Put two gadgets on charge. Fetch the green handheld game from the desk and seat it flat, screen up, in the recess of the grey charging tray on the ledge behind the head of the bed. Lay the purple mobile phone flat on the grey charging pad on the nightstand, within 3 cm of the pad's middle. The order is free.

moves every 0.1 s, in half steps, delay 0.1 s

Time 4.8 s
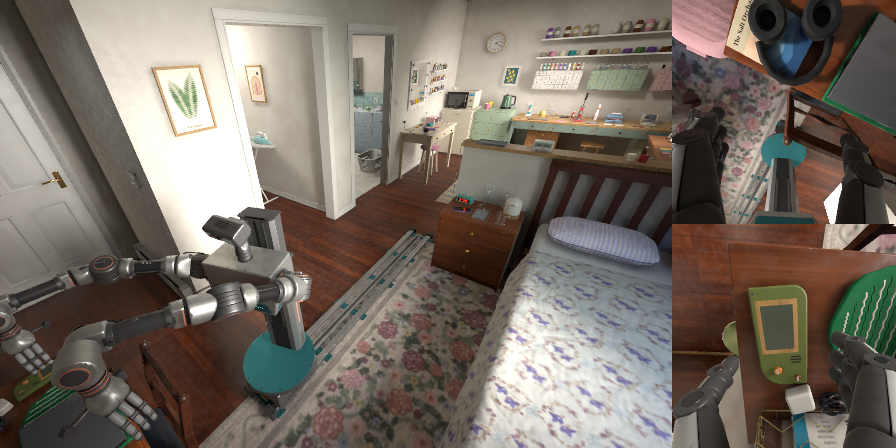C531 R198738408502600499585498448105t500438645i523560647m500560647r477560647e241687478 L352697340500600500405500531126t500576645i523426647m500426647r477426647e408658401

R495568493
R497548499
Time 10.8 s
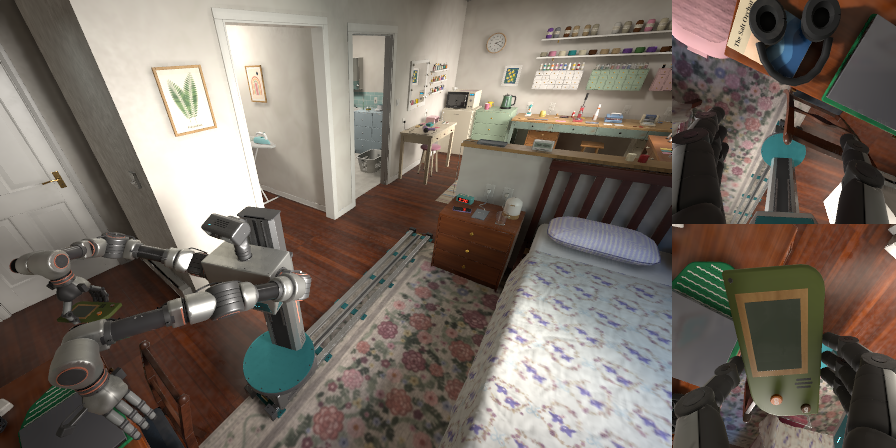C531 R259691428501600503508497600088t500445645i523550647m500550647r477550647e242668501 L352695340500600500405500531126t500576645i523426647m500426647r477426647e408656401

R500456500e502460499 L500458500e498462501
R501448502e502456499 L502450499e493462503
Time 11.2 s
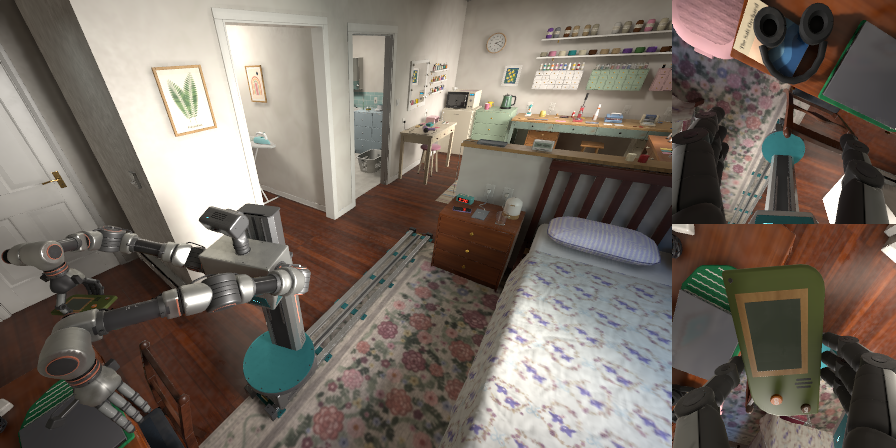C531 R259680428501600503508497600088t500445645i523550647m500550647r477550647e242659500 L352685340500600500405500531126t500576645i523426647m500426647r477426647e407648401

R502458499e500460500 L500458500e498460501
R502458499e500460500 L500460500e500460500
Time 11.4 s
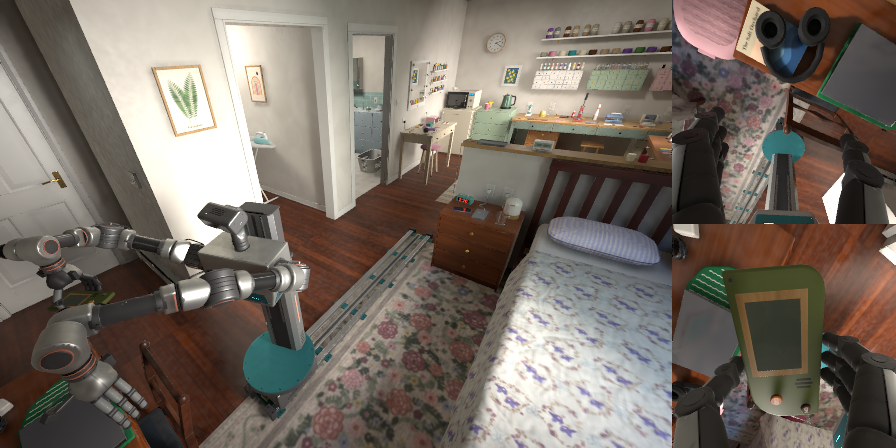C531 R259676428501600503508497600088t500445645i523550647m500550647r477550647e242655500 L352680340500600500405500531126t500576645i523426647m500426647r477426647e407644401

R500460500e500460500 L500462500e502460499
R500460500e500460500 L500462500e502460499
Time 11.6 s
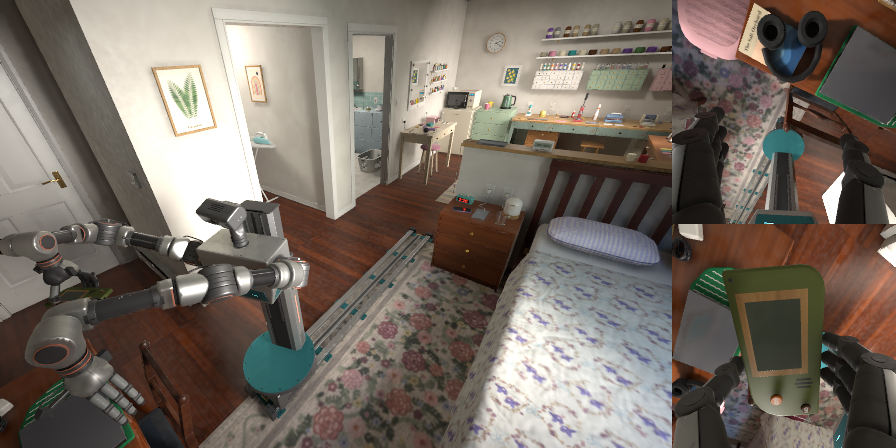C531 R259671428501600503508497600088t500445645i523550647m500550647r477550647e242650500 L352675340500600500405500531126t500576645i523426647m500426647r477426647e407639402

R500458500e500458500 L500458500e500458500
R500456500e500458500 L500456500e500458500
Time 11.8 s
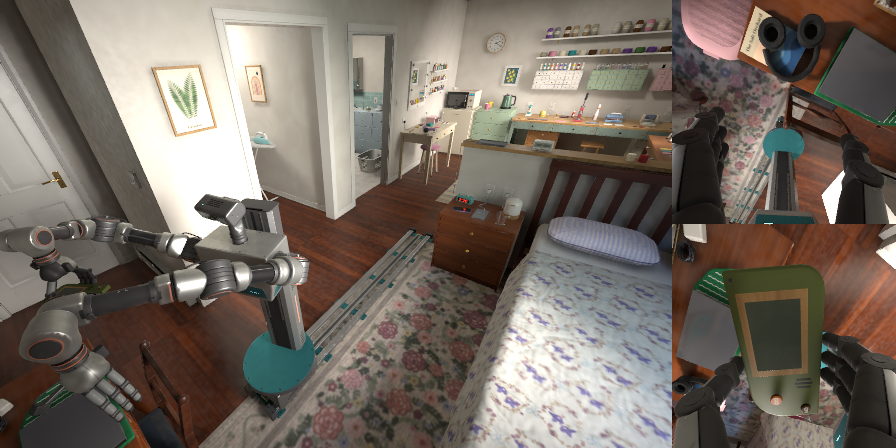C531 R259665428501600503508497600088t500445645i523550647m500550647r477550647e242643500 L352670340500600500405500531126t500576645i523426647m500426647r477426647e407633401

R501456502e500458500 L501458502e500458500
R501460502e501460502 L502462499e500460500
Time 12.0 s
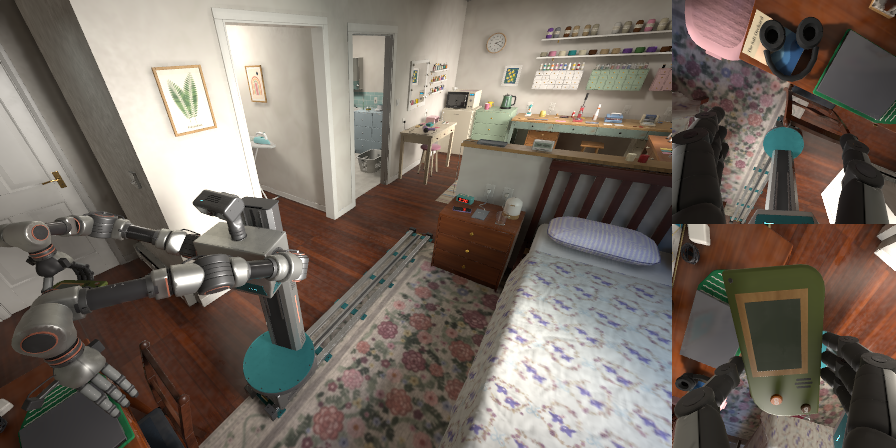C531 R259662428501600503508497600088t500445645i523550647m500550647r477550647e242641500 L352666340500600500405500531126t500576645i523426647m500426647r477426647e407630401

R500460500e500460500 L502460499e500460500
R500458500e500460500 L500460500e500460500
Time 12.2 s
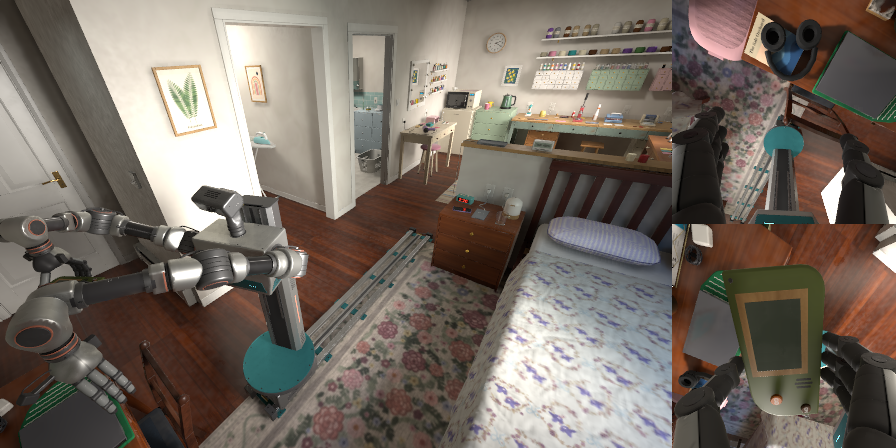C531 R259657428501600503508497600088t500445645i523550647m500550647r477550647e242636500 L352662340500600500405500531126t500576645i523426647m500426647r477426647e407626401

R500460500e500460500 L500462500e500460500
R500458500e500460500 L500460500e500460500
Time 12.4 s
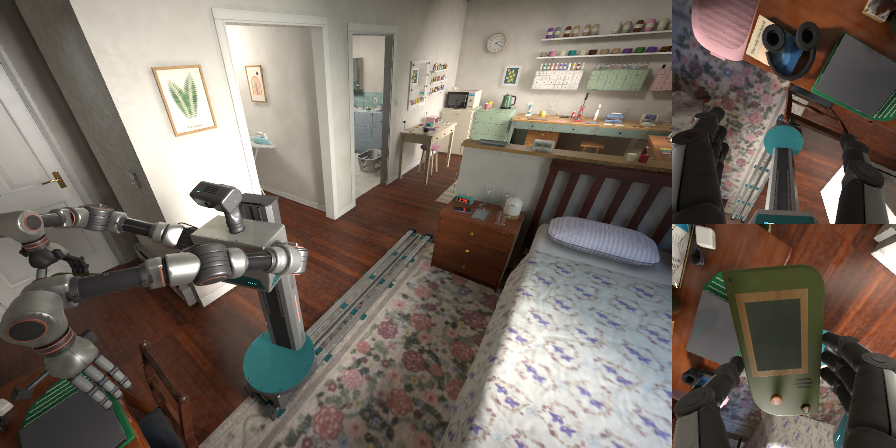C531 R259653428501600503508497600088t500445645i523550647m500550647r477550647e242632500 L352657340500600500405500531126t500576645i523426647m500426647r477426647e407621402

R500458500e500458500 L501458502e500458500
R502458499e500458500 L501460502e500460500
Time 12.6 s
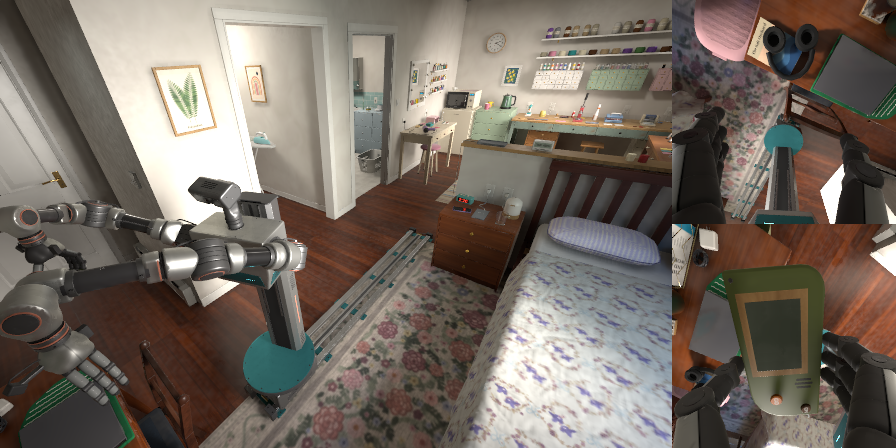C531 R259648428501600503508497600088t500445645i523550647m500550647r477550647e242627500 L352653340500600500405500531126t500576645i523426647m500426647r477426647e407617402

R503460501e500462500 L500462500e500462500
R500462500e498462501 L500464500e502462499
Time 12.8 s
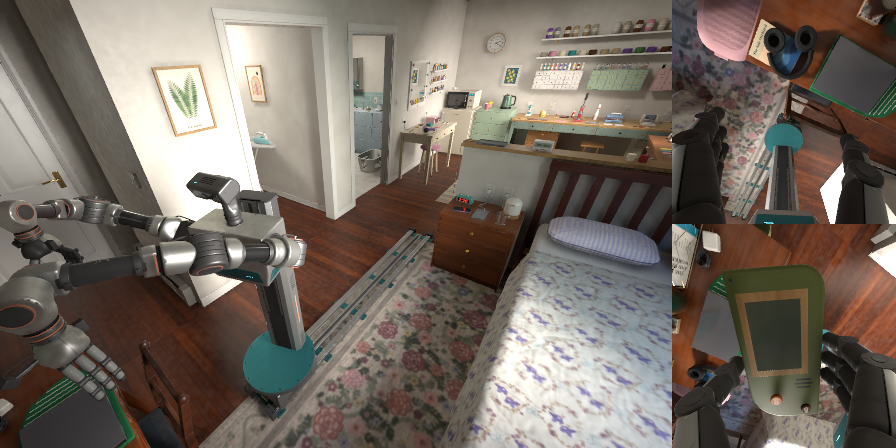C531 R259644428501600503508497600088t500445645i523550647m500550647r477550647e242623500 L352648340500600500405500531126t500576645i523426647m500426647r477426647e407612402

R500466500e499464503 L500468500e506460498
R500474500e497468503 L500476500e509460496
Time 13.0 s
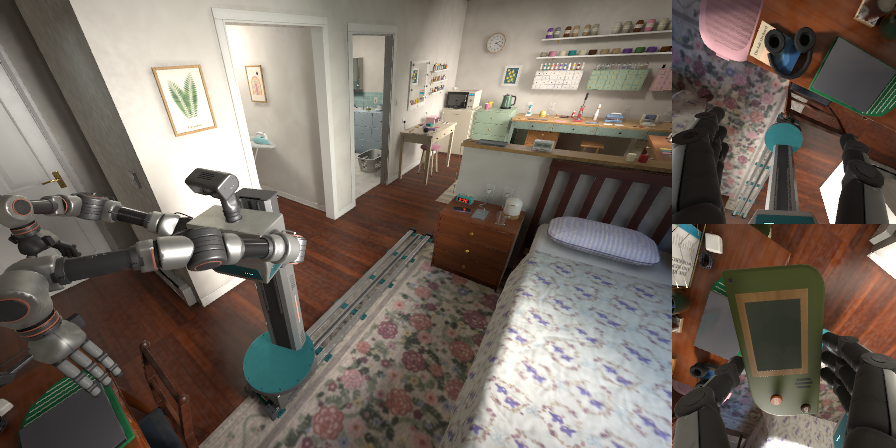C531 R259640428501600503508497600088t500445645i523550647m500550647r477550647e242618500 L352644340500600500405500531126t500576645i523426647m500426647r477426647e407608402

R500486500e497482503 L500486500e506474498
R500494500 Le502492499
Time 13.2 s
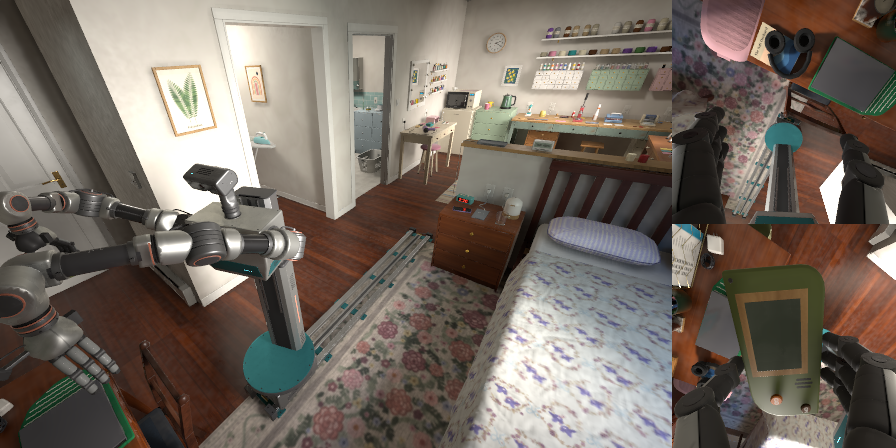C531 R259638428501600503508497600088t500445645i523550647m500550647r477550647e242615500 L352642340500600500405500531126t500576645i523426647m500426647r477426647e408603401

hold
hold
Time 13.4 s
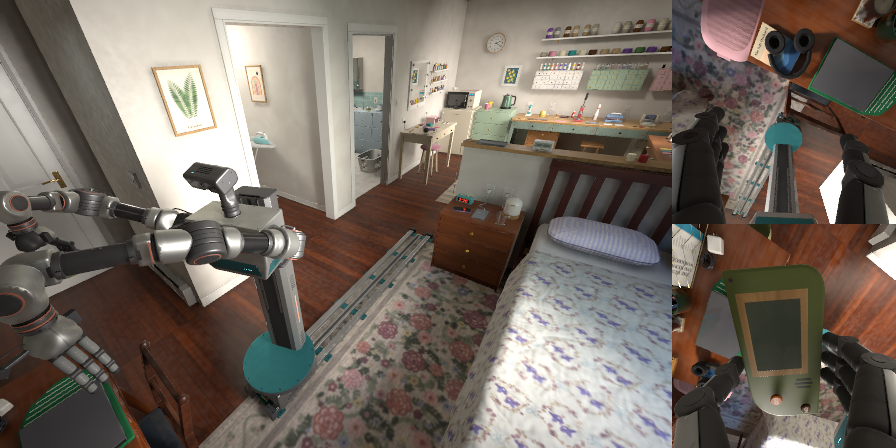C531 R259638428501600503508497600088t500445645i523550647m500550647r477550647e242614501 L352642340500600500405500531126t500576645i523426647m500426647r477426647e408602401

hold
hold
B499500501
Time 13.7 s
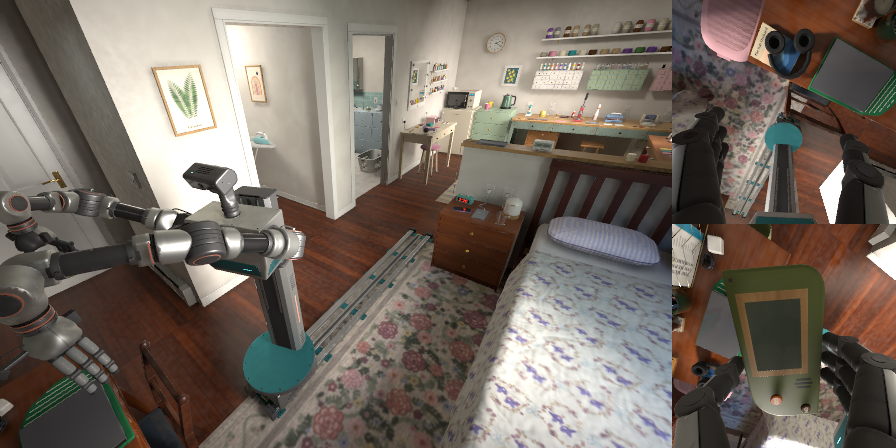C531 R259638428501600503508497600088t500445645i523550647m500550647r477550647e242614501 L352642340500600500405500531126t500576645i523426647m500426647r477426647e408602401

B497501504
B493503508
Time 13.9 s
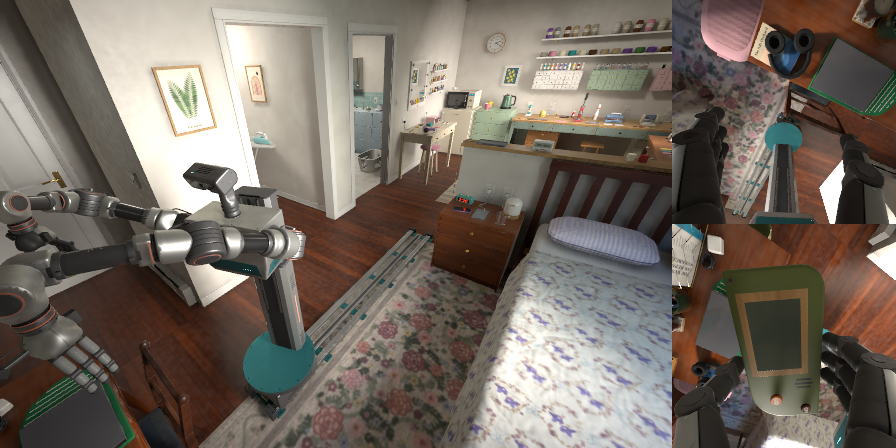C531 R259637428501600503508497600088t500445645i523550647m500550647r477550647e242614501 L352642340500600500405500531126t500576645i523426647m500426647r477426647e409602401

B488504514
B484506519
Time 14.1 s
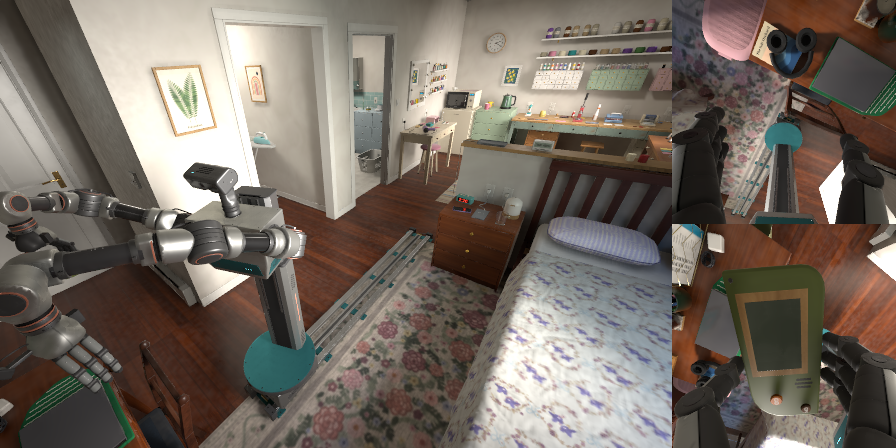C531 R260638428501600503507497600088t500445645i523550647m500550647r477550647e243614500 L354642340500600500405500530126t500576645i523426647m500426647r477426647e411602402

B480508524
B475510528
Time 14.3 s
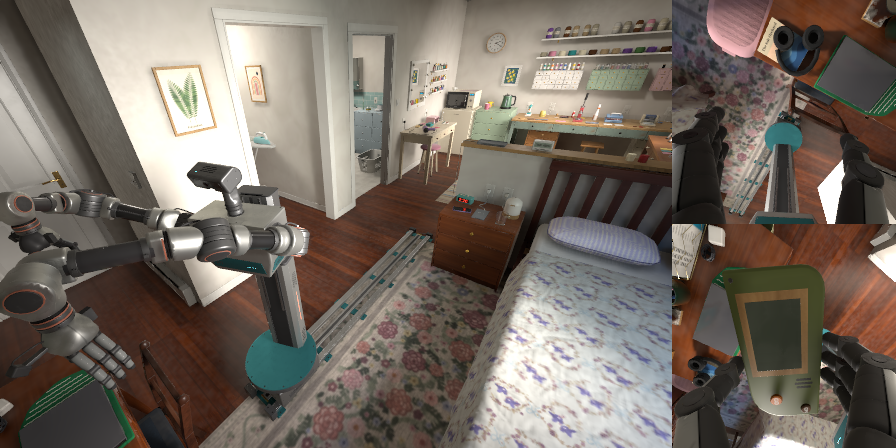C531 R265638427501600503504497600088t500445645i523550647m500550647r477550647e245614498 L362642342500600500404500527126t500576645i523426647m500426647r477426647e416602406

B471513533
B468515537
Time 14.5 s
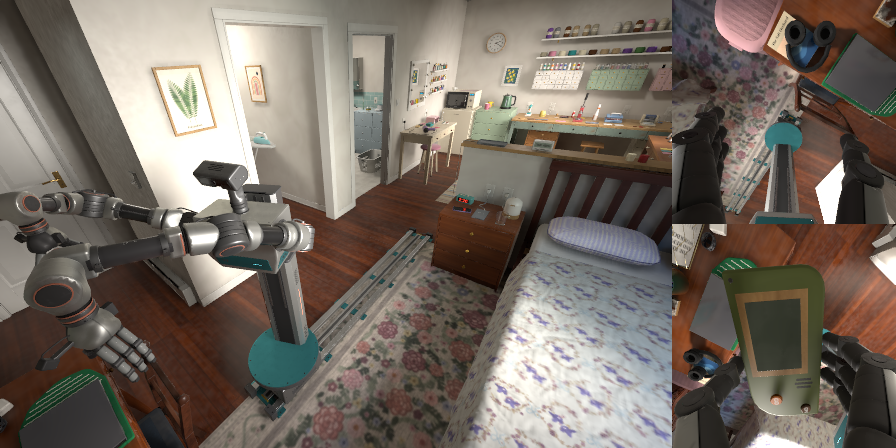C531 R272638426501600503500497600088t500445645i523550647m500550647r477550647e250614496 L372642345500600500403500523126t500576645i523426647m500426647r477426647e424602411

B464518541
B461521545
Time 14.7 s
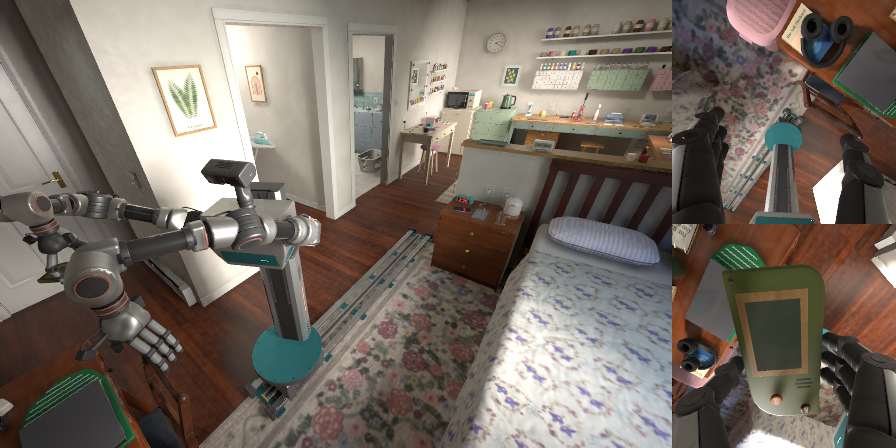C531 R282638425501600503494497600088t500445645i523550647m500550647r477550647e256614494 L387642350500600500402500518126t500576645i523426647m500426647r477426647e435602419

L503498503 B458525549
B455529552
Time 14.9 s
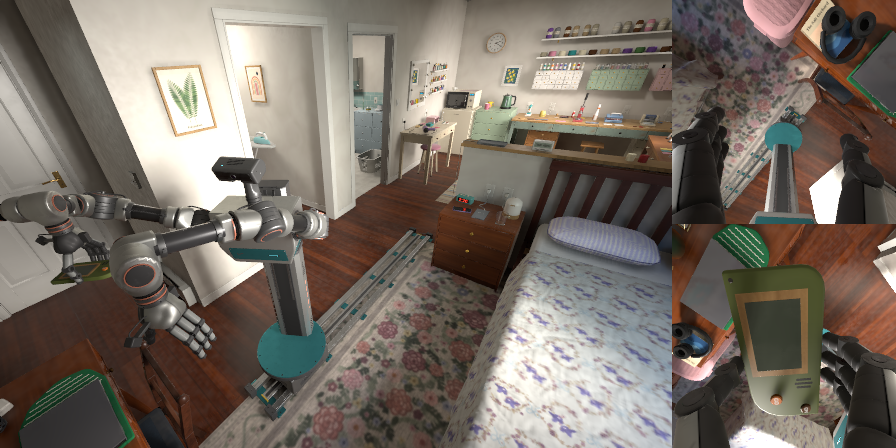C531 R295638424500600503487497599088t500445645i523550647m500550647r477550647e264614491 L405642357500600500401500511126t500576645i523426647m500426647r477426647e448602429

B452532555
R503496503498500501500 B451536557
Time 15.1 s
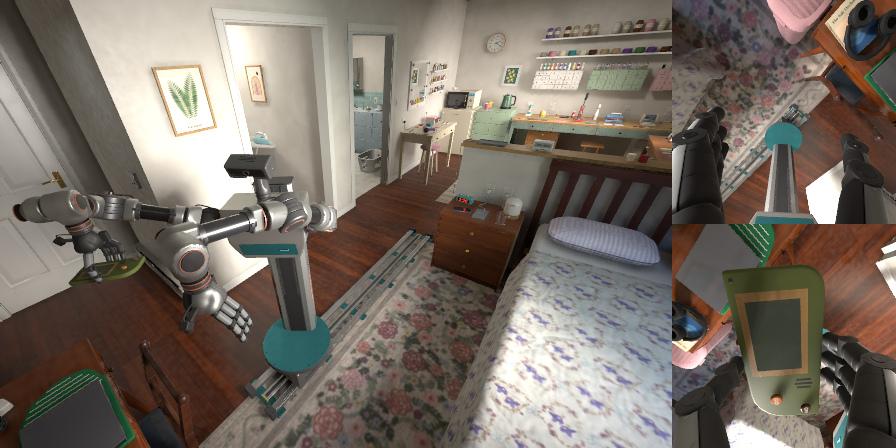C531 R312638424500600503479497598088t500445645i523550647m500550647r477550647e275614488 L426642366500600500400500503126t500576645i523426647m500426647r477426647e463602442

B451541559
B451545561
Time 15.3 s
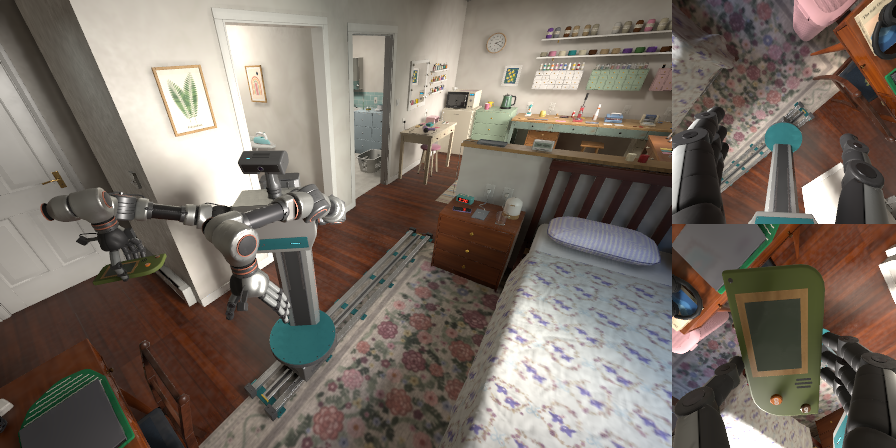C531 R330638426500600503471497596088t500445645i523550647m500550647r477550647e288614487 L450642378500600500400500494126t500576645i523426647m500426647r477426647e480602457

B452548563
B453552564
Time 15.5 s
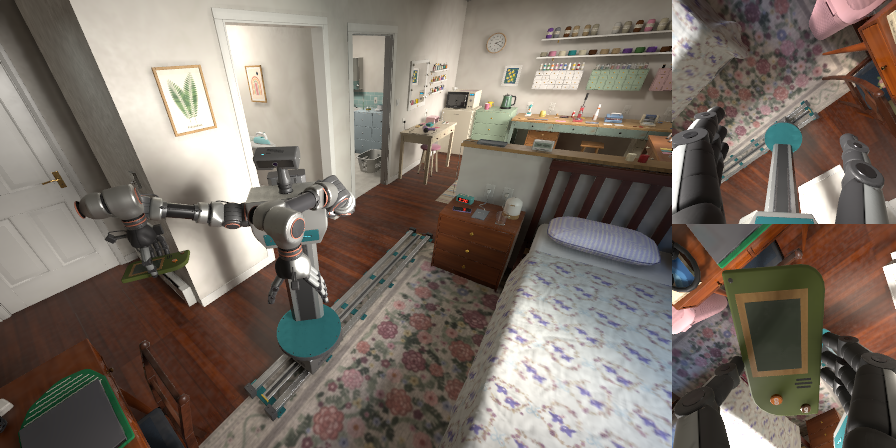C531 R352638429500600502462498592088t500445645i523550647m500550647r477550647e304614485 L475642393500600500401500484126t500576645i523426647m500426647r477426647e498602474

B454555564
B457557564
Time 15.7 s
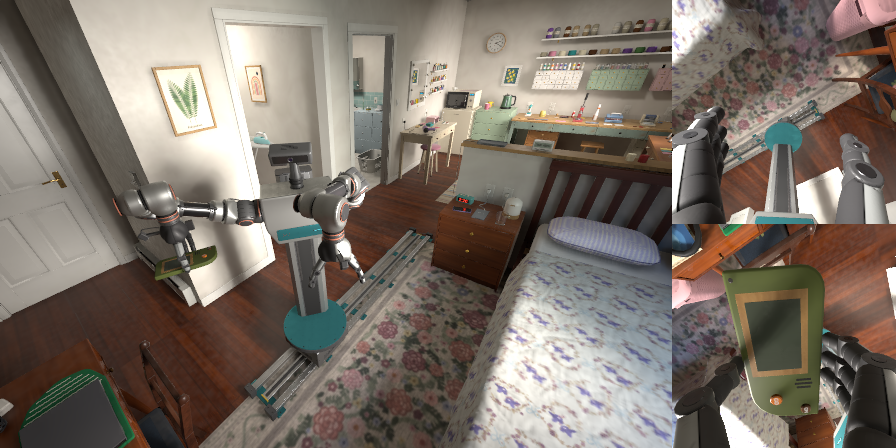C531 R376638433499600502452497588088t500445645i523550647m500550647r477550647e322614484 L502642410500600500403500474126t500576645i523426647m500426647r477426647e516602492

B461559564
B464561564
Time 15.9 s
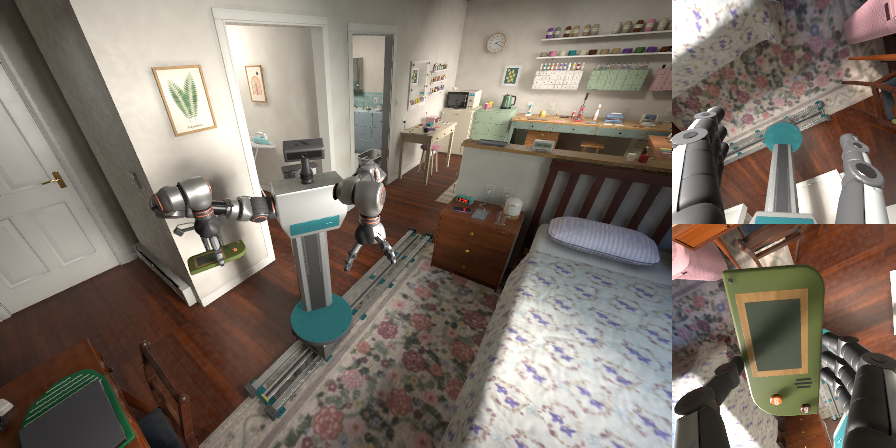C531 R400637439499600502444498583088t500445645i523550647m500550647r477550647e341614485 L528642429500600500406500465126t500576645i523426647m500426647r477426647e534602513

B468561563
B472561562
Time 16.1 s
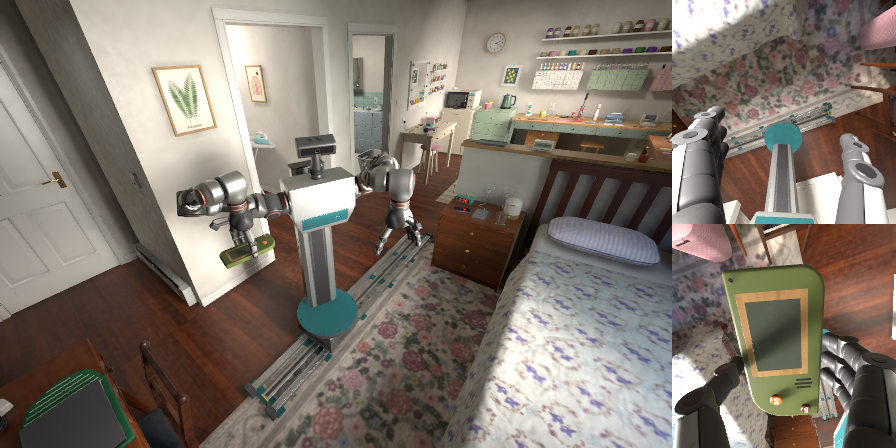C531 R425637447499600502436498577088t500445645i523550647m500550647r477550647e362614486 L553642450500600500410500455126t500576645i523426647m500426647r477426647e550602533

B475560560
B479558557
